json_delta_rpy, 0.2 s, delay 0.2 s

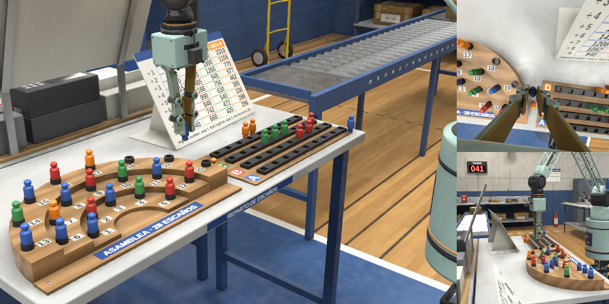R 692 366 972, -1 -2 -100, 0 -100 2, 20. Base. Camera -308 1374 1487, 59 -71 -39, -76 -64 0

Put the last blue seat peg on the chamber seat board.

{"arm": {"position": {"x": 21.6, "y": 43.1, "z": 2.2}, "grip": 0.06}}
